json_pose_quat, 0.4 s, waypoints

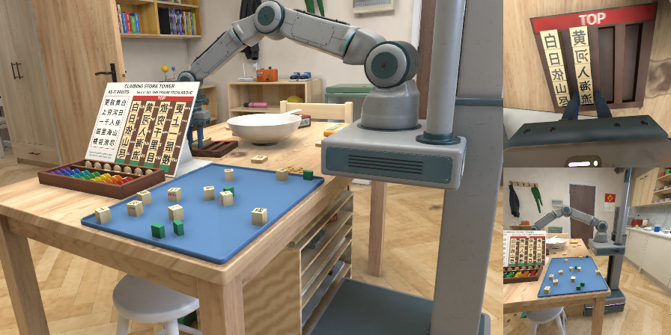R 722 22 37, 1 0 -100, -98 -20 -1, 28. Base. Camera -158 1058 334, 51 -81 -28, -85 -52 -5
{"arm": {"position": [0.722, 0.022, 0.037], "rotation": [0.002, -0.776, 0.631, -0.005], "gripper": 0.028}, "base": [0.000, 0.000, 0.000]}

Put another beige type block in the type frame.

{"arm": {"position": [0.721, 0.021, 0.042], "gripper": 0.038}}
